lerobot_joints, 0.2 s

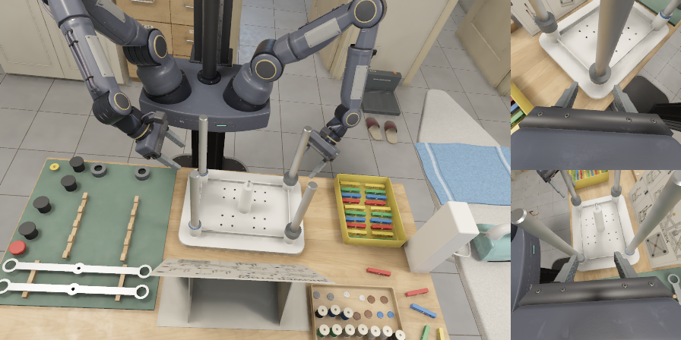R joints 16 29 26 108 14 45 -86, 431 -52 253, -2 67 -74, 99 -7 -9, 68. L joints 75 27 22 122 36 33 -142, 327 351 110, 43 -50 -75, -76 -65 -1, 66. Torso joints 581. Base. Camera 1086 65 1061, -61 10 -79, 0 99 13
{"right_j1.pos": 15.7, "right_j2.pos": 29.0, "right_j3.pos": 25.7, "right_j4.pos": 107.8, "right_j5.pos": 14.1, "right_j6.pos": 45.0, "right_j7.pos": -86.5, "right_grip.pos": 62, "left_j1.pos": 75.4, "left_j2.pos": 27.4, "left_j3.pos": 21.5, "left_j4.pos": 122.3, "left_j5.pos": 36.0, "left_j6.pos": 33.1, "left_j7.pos": -141.7, "left_grip.pos": 60, "t1.pos": 580.7, "forward.pos": 0.0, "left.pos": 0.0, "turn_left.pos": 0.0}

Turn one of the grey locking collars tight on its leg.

{"right_j1.pos": 28.9, "right_j2.pos": 30.3, "right_j3.pos": 27.3, "right_j4.pos": 114.8, "right_j5.pos": 17.8, "right_j6.pos": 39.5, "right_j7.pos": -100.8, "right_grip.pos": 62, "left_j1.pos": 76.1, "left_j2.pos": 31.9, "left_j3.pos": 23.3, "left_j4.pos": 121.9, "left_j5.pos": 37.1, "left_j6.pos": 32.9, "left_j7.pos": -145.1, "left_grip.pos": 60, "t1.pos": 581.0, "forward.pos": 0.2, "left.pos": 0.0, "turn_left.pos": 0.0}
